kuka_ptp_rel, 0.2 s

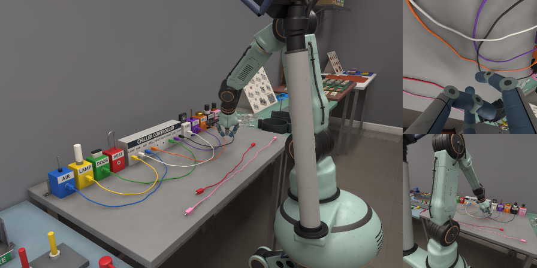R joints 11 -3 131 -38 29 82, 356 -155 896, 22 -38 -90, 43 -79 43, 28, tips 0 28 102, 17 9 147, -17 9 147. Torso joints 149. Base. Camera -253 933 1354, 53 -77 -34, -82 -57 1

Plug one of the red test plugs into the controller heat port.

PTP_REL {A1 7.15, A2 0.38, A3 0.08, A4 3.26, A5 -0.22, A6 -1.48}
GRIP(28.2)
